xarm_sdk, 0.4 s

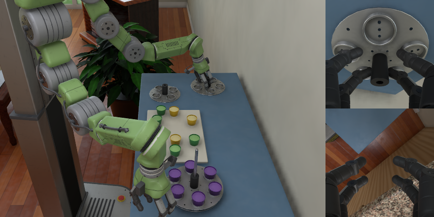R 427 -493 183, 0 1 -100, 84 -55 0, 42, tips 19 -29 146, 18 29 147, -18 29 147, -18 -29 146. L 571 460 32, 30 17 -94, -49 87 0, 53, tips 18 34 147, 18 -35 147, -18 -18 145, -18 20 145. Base. Camera 518 -1054 919, -9 81 -58, 99 12 0
right.set_servo_cartesian([426.7, -493.1, 183.2, -180.0, -0.4, 56.9])
right.set_gripper_position(282)
right.move_thumb(18.8, -28.7, 146.5)
right.move_index(18.4, 29.2, 146.8)
right.move_middle(-18.4, 29.2, 146.7)
right.move_ring(-18.4, -29.1, 146.5)
left.set_servo_cartesian([571.1, 460.3, 31.7, 179.9, 20.1, -151.0])
left.set_gripper_position(360)
left.move_thumb(17.6, 34.2, 146.5)
left.move_index(18.4, -35.2, 146.8)
left.move_middle(-18.4, -18.4, 145.0)
left.move_ring(-18.4, 19.8, 145.1)
base.move(0.0, 0.0, 0.0)

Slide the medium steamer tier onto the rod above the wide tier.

right.set_servo_cartesian([426.6, -493.2, 183.1, -180.0, -0.4, 56.9])
right.set_gripper_position(283)
right.move_thumb(18.8, -29.3, 146.4)
right.move_index(18.4, 30.0, 146.7)
right.move_middle(-18.4, 29.3, 146.6)
right.move_ring(-18.4, -28.8, 146.5)
left.set_servo_cartesian([571.2, 459.1, 46.9, 179.9, 20.1, -151.2])
left.set_gripper_position(361)
left.move_thumb(17.7, 35.2, 146.7)
left.move_index(18.4, -35.1, 146.7)
left.move_middle(-18.4, 4.9, 134.9)
left.move_ring(-18.4, -3.9, 134.9)
